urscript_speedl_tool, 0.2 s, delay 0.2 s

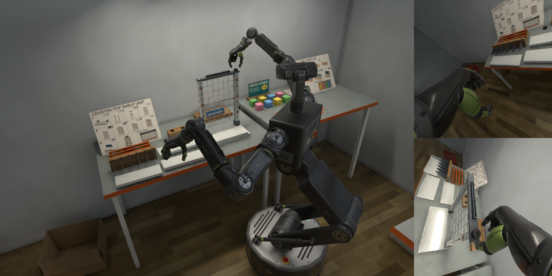R 143 586 1790, -1 100 0, -99 -1 10, 24, tips 15 20 124, 15 74 125, 6 44 74, -10 40 66, -21 39 60. L -197 748 1042, -9 100 4, 93 9 -36, 56, tips 15 -11 124, 21 -82 125, 4 -83 125, -13 -82 122, -27 -85 109. Base. Camera 1798, -4 53 85, 100 7 0

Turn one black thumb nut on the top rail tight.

speedl(in_tool([0.000, 0.000, 0.000, 0.00, 0.00, 0.00]), a=5) # right
rq_move(25) # right
set_thumb([-0.001, -0.088, -0.015]) # right
set_index([0.024, 0.089, -0.014]) # right
set_middle([0.004, 0.230, 0.146]) # right
set_ring([0.000, 0.000, 0.000]) # right
set_little([0.000, 0.000, 0.000]) # right
speedl(in_tool([0.000, 0.000, 0.000, 0.00, 0.00, 0.00]), a=5) # left
rq_move(104) # left
set_thumb([0.000, 0.000, 0.000]) # left
set_index([0.000, 0.000, 0.000]) # left
set_middle([0.000, 0.000, 0.000]) # left
set_ring([0.000, 0.000, 0.000]) # left
set_little([0.000, 0.000, 0.000]) # left
set_base([0.000, 0.000, 0.00])
